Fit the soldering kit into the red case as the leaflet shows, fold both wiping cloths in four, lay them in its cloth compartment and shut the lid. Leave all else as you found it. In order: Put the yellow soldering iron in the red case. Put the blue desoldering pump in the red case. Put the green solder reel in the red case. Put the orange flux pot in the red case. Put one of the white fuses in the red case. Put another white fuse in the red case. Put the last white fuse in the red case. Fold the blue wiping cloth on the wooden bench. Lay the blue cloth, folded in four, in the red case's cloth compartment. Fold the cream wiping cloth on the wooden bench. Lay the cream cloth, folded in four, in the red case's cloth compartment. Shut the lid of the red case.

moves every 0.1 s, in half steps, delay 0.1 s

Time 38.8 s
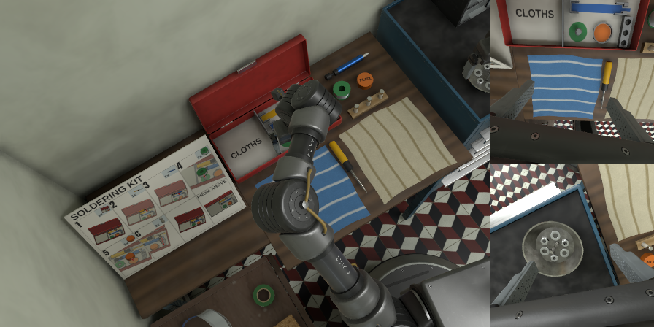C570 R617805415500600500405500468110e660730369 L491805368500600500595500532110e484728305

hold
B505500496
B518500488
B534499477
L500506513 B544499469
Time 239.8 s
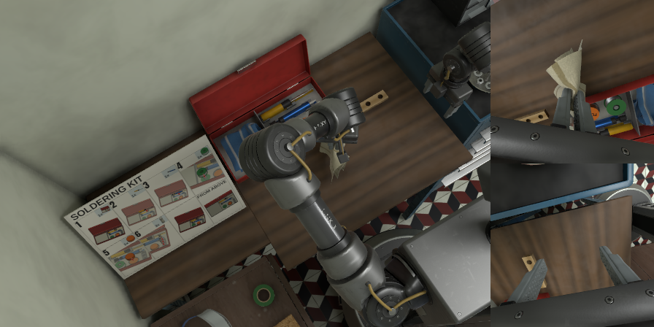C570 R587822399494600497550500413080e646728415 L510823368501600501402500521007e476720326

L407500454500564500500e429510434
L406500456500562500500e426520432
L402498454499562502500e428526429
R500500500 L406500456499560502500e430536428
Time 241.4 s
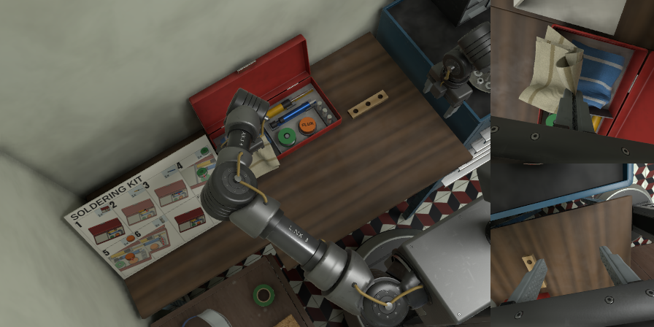C570 R587822399494600497550500413080e646728415 L453836382498600505449495586003e456745320

L473532551512500507500
L473532547512500507500
L477536540510500506500e502544517
L485538531509500505500
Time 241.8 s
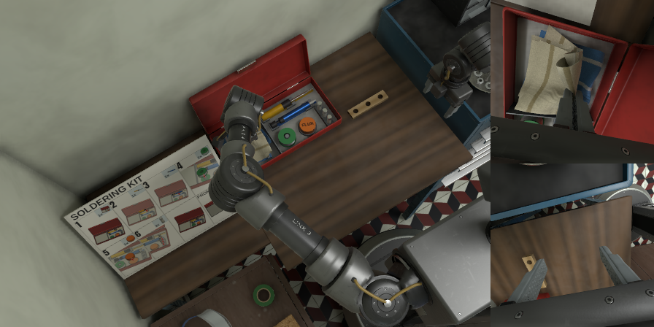C570 R587822399494600497550500413080e646728415 L448843392494599512450486585003e457752325

L489534519508500507500
L492526514506500506500
L496514507
hold
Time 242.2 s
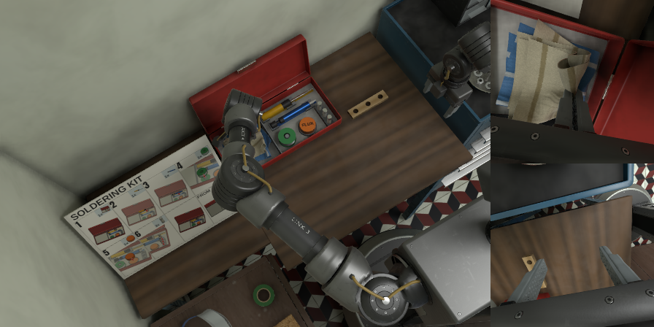C570 R587822399494600497550500413080e646728415 L446849395490598516450481585003e457757327

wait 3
L499500502500500500519
L497498505
L495496513
L492492518
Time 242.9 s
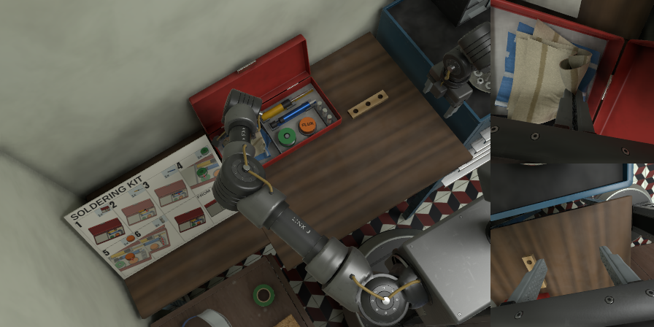C570 R587822399494600497550500413080e646728415 L446849396491598516450481585013e459757328

L492486514
L497474505
L500450500
L501426498
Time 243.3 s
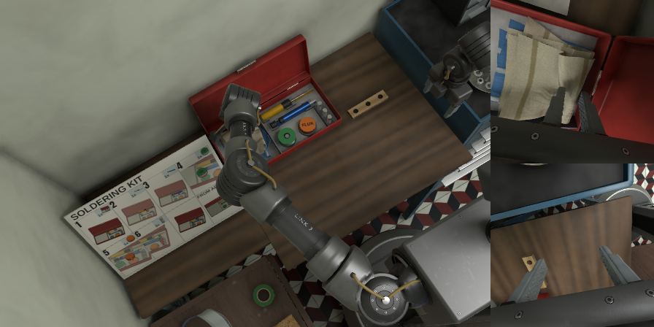C570 R587822399494600497550500413080e646728415 L444846398490598516450481585022e460756329

L500404500
L500392500
L500386500
L502386501502500501503
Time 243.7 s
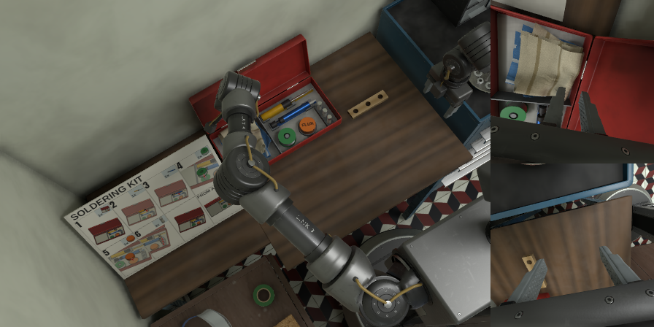C570 R587822399494600497550500413080e646728415 L444827398490598516450481585022e461745327

L508390509505500503500
L516394525510500506509
L533416551521500512500
L551442573531500518505
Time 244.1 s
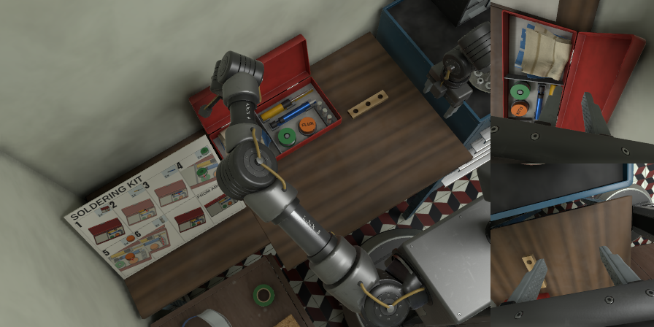C570 R587822399494600497550500413080e646728415 L447801402487597523451474583031e467730325

L552466578533500519500
L546486570530500517500
L533496551523500513500
L522498531516500509500
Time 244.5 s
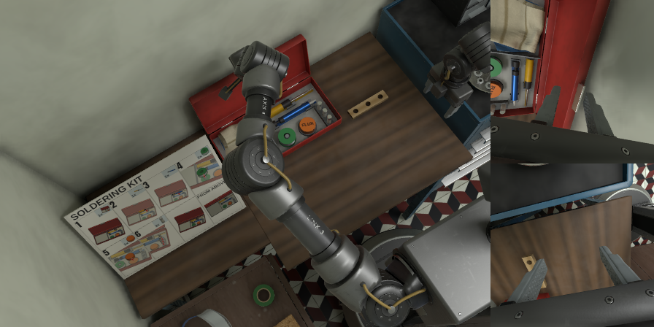C570 R587822399494600497550500413080e646728415 L457795417475587543456450575036e469729327

L511498513
L503500502502500501503
hold
hold
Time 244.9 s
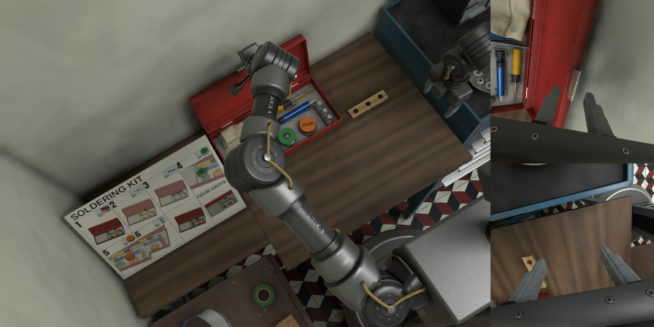C570 R587822399494600497550500413080e646728415 L459794420472584547457445572039e470729327

hold
hold
L495510504
L491522511
L491536516
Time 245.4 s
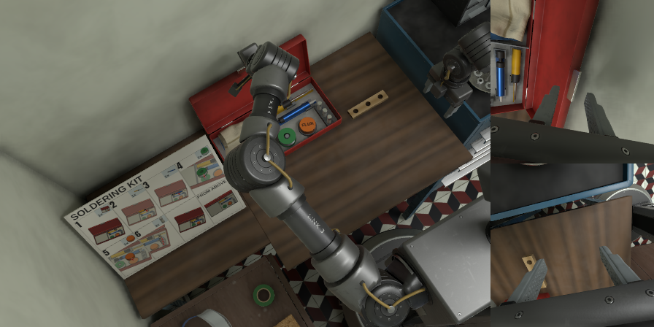C570 R587822399494600497550500413080e646728415 L459795420472584547457445572039e469729327

L493544512500502500500
L502536497
L512522479
L523508460
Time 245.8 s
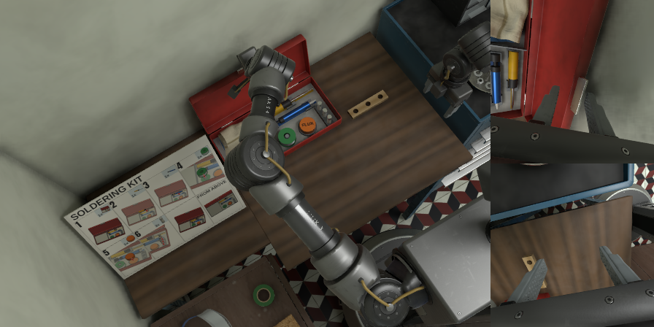C570 R587822400494600497550500413080e646728415 L458803422473584547458445572040e468734328

L532504444
L536508437498500499497
L536510437
L537514438
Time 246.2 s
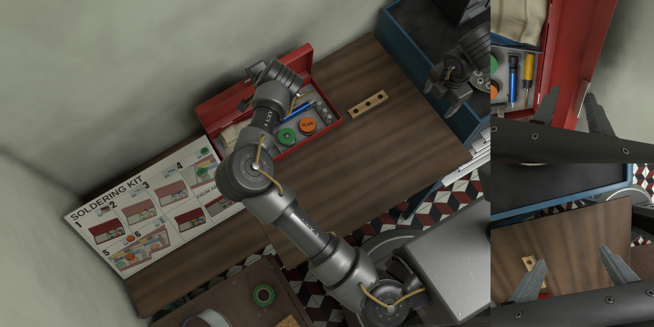C570 R587822399494600497550500413080e646728415 L465805410472584548458445572037e462732321

L534516441
L532520444503500502500
L528524451509500505500e488498481
L526530458516500509500
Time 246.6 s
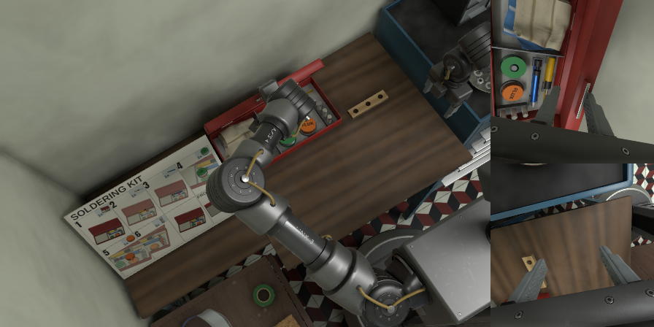C570 R587822399494600497550500413080e646728415 L472809398472582549459443571037e459731316

L523534460521500512500
L521538463523500513500
L520542465521500512500
L521548468517500510500
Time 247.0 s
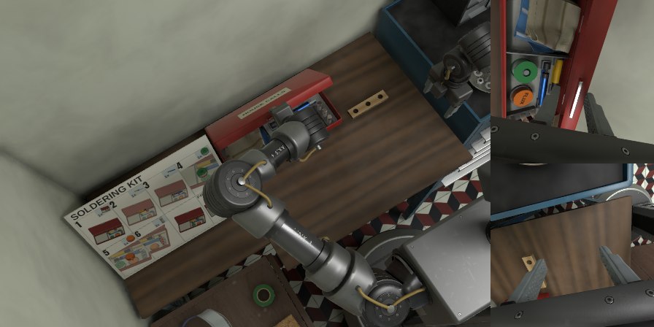C570 R587822399494600497550500413080e646728415 L477816389465571561464430561037e458735318

L520554470512500507500
L518560473506500506500
L513564477
L510562483e519540539
